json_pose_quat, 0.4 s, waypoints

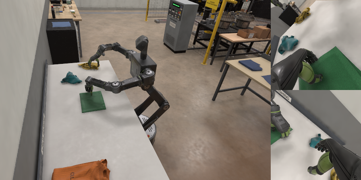R 454 -304 1024, 0 0 -100, 100 0 0, 70, tips 15 4 124, 21 89 125, 4 89 126, -13 90 122, -28 91 108. L 536 -73 840, 1 12 -99, 4 99 12, 50, tips 15 -13 124, 21 -78 125, 4 -77 124, -12 -81 122, -27 -82 109. Base. Camera 720 1493 2001, -32 -75 -58, -94 34 8
{"right": {"position": [0.454, -0.304, 1.024], "rotation": [0.000, -0.708, -0.706, -0.003], "gripper": 0.070, "thumb": [0.015, 0.004, 0.124], "index": [0.021, 0.089, 0.125], "middle": [0.004, 0.089, 0.126], "ring": [-0.013, 0.090, 0.122], "little": [-0.028, 0.091, 0.108]}, "left": {"position": [0.536, -0.073, 0.840], "rotation": [0.005, 0.018, 0.998, 0.058], "gripper": 0.050, "thumb": [0.015, -0.013, 0.124], "index": [0.021, -0.078, 0.125], "middle": [0.004, -0.077, 0.124], "ring": [-0.012, -0.081, 0.122], "little": [-0.027, -0.082, 0.109]}, "base": [0.000, 0.000, 0.000]}

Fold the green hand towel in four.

{"right": {"position": [0.455, -0.305, 1.024], "little": [-0.027, 0.091, 0.108]}, "left": {"position": [0.536, -0.067, 0.832], "rotation": [0.001, 0.019, 0.997, 0.077], "gripper": 0.033, "thumb": [0.015, -0.021, 0.124], "index": [0.021, -0.074, 0.125], "middle": [0.004, -0.077, 0.125], "ring": [-0.012, -0.072, 0.121], "little": [-0.027, -0.075, 0.109]}}
